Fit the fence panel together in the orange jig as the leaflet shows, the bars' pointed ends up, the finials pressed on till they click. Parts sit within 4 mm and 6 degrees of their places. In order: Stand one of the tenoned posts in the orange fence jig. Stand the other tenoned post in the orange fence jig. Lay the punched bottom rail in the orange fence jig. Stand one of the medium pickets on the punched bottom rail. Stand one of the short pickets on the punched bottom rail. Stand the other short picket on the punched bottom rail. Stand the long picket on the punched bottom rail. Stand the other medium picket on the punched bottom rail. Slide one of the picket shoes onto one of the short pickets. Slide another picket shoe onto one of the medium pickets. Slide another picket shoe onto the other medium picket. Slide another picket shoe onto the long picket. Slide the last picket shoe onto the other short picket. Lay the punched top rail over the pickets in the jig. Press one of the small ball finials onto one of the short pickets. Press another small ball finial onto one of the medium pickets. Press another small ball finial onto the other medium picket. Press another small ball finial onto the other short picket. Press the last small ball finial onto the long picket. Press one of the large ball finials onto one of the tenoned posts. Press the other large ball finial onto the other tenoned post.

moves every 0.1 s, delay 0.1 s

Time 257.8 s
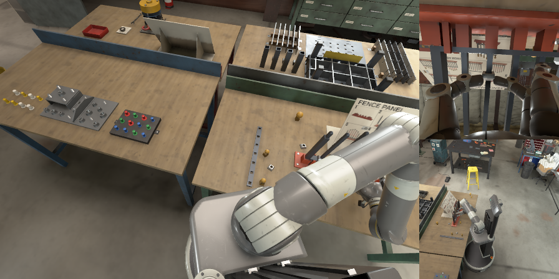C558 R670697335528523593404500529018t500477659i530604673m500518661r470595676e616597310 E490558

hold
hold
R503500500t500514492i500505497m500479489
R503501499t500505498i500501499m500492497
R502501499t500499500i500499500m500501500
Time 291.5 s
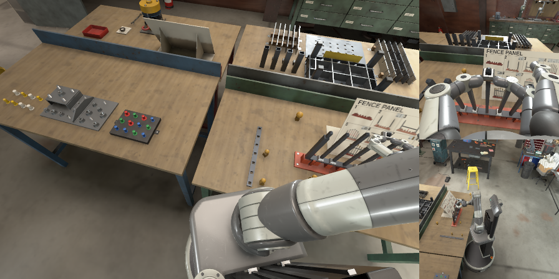C558 R658645339521526594598501478018t500476658i530594677m500518661r470597675e590541273 E490558

R501500502505500499500
R499498503497499502500
R498497503493500505500
R498496502493502506500
R497498501496503505500
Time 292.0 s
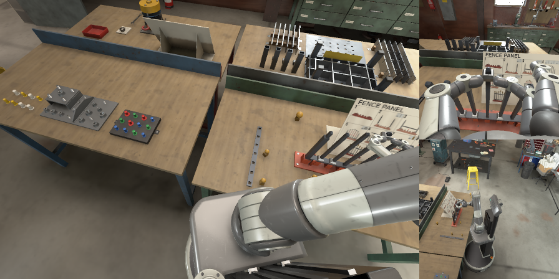C558 R658645339523525594597504476018t500476658i530594677m500518661r470596676e593543274 E490558

R497505500498502504500
R499513500499501502500t500516490m500477487r500498501
R500519501t500513492i500498501m500482491r500496501
R500521501t500509494i500496501m500488494r500495502
R499522500i500498501r500498501
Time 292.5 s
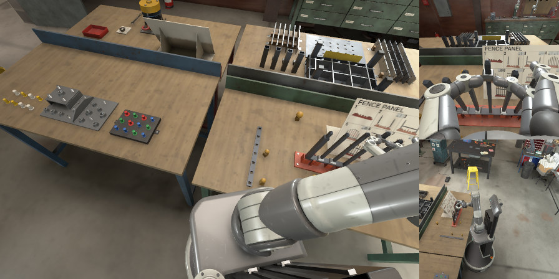C558 R657651339524528593596507473018t500476658i530593677m500518661r470593677e592543276 E490558

R500522499500501501500t500509495i500501500m500488494r500501500
R500524499t500510494i500503499m500485493r500502499
R500526500499500500500i500501499m500486493
R501533500t500509495m500488494
R502540500i500501500
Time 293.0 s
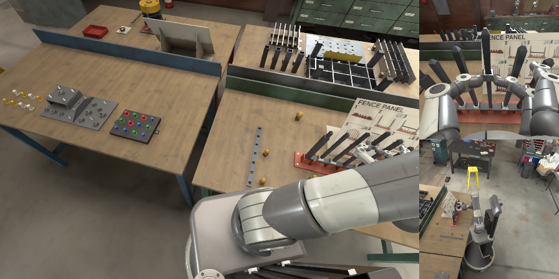C558 R657664339524529593596508473019t500476658i530593677m500518662r470593677e601552276 E490558

R502547499t500510494m500485492r500501500
R501550499t500512493i500501500m500482490
R500546500t500513493m500480489
R501538500t500515492m500478487
R501528499t500516490m500475485
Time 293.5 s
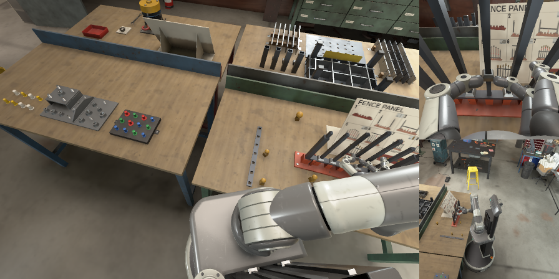C558 R658689339524529593596508473019t500477658i530593677m500518662r470594677e616572277 E490558

R500519499t500517490i500502499m500474484
R500510500
hold
hold
hold
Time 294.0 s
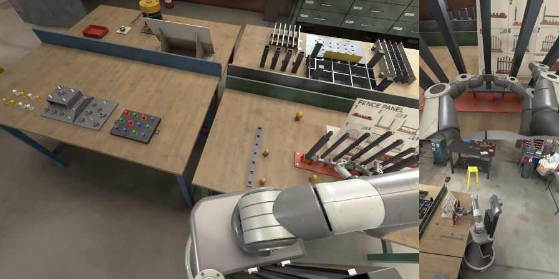C558 R658696339524529593596507473018t500477658i530592678m500519662r470594677e620580277 E490558

R501500500t500510495i500501499m500485492
R501501500t500501500i500501500m500498500
R500502500t500499500i500501500m500501500
Rt500497500i500501500m500503500
Rt500496500m500505500
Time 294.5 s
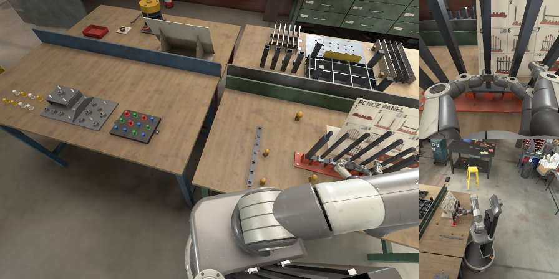C558 R658697339524529593596507473019t500476658i530591678m500519662r470594677e620580277 E490558

Rt500494500i500506497m500508500r500506497
Rt500497500i500522488m500506499r500521488
Ri500523487m500503499
Ri500534477r500531479
R504498493t500497500i500533476m500503499r500530477
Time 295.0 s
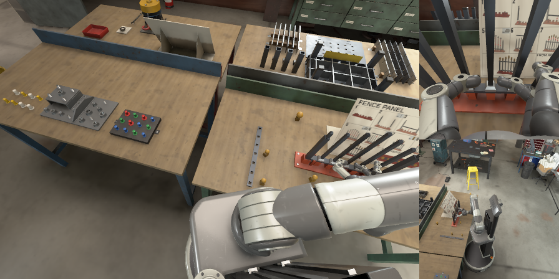C558 R657697340523529593596507474031t500471658i530599674m500526661r470601673e620580277 E490558

R504495484i500532474r500530476
R507488474i500530474r500529475
R509480467i500532471r500518483e493484489
R502478472i500538466r500502498e492482496
R490481481i500539466r500494506e491482496
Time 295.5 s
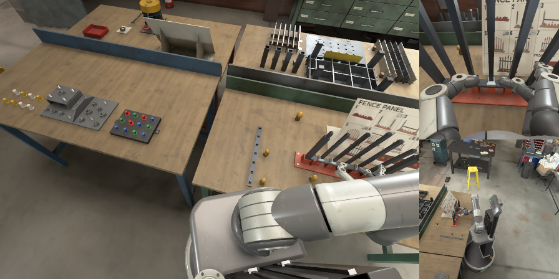C558 R656691331523530593596507474036t500469658i530620661m500529660r470632650e619576274 E490558

R469491487i500501499r500493507e494488492
R458499478i500491509e498496493
R455506470i500490510e503506497
R456510468i500493507e507513495
R460509471e508515494
